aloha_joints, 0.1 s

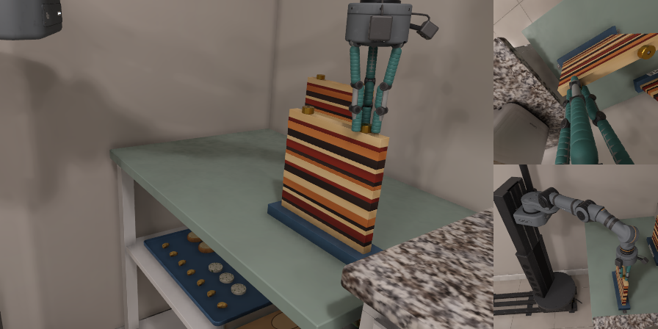R joints 14 8 77 29 -26 87 98, 702 -246 261, 3 -2 -100, -57 82 -3, 22. Torso joints 975. Base. Camera 312 -924 442, 24 91 -34, 97 -23 5
[0.251, 0.145, 1.340, 0.497, -0.445, 1.510, 1.703, 0.18, 0.975, 0.000, 0.000, 0.000]

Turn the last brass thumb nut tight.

[0.239, 0.161, 1.335, 0.509, -0.438, 1.497, 1.733, 0.12, 0.975, 0.000, 0.000, 0.000]
